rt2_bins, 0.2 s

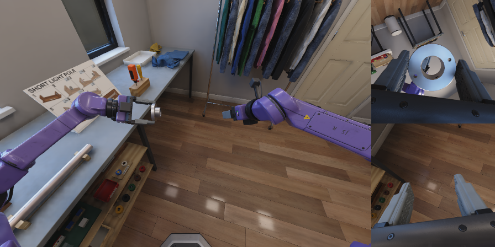R 554 -196 243, 69 19 -70, 26 -96 0, 64. L 544 136 256, 24 -91 -34, 82 0 58, 71. Base. Head 0 45. Camera 134 0 605, 71 0 -71, 0 -100 0

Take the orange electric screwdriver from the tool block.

0 128 128 128 128 128 128 82 128 128 128 128 128 128 89 162 128 128 128 128
